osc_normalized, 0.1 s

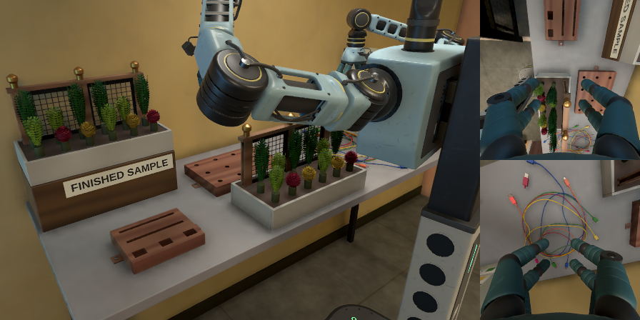R 362 -319 249, -1 1 -100, 42 91 0, 30, tips 19 -23 131, 19 23 131, -19 23 131, -19 -24 131. L 362 319 332, 0 1 -100, 99 -17 0, 60, tips 18 38 131, 19 -38 131, -19 -38 131, -19 38 131. Base. Camera -248 900 552, 63 -66 -41, -73 -69 0

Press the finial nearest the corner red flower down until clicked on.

done
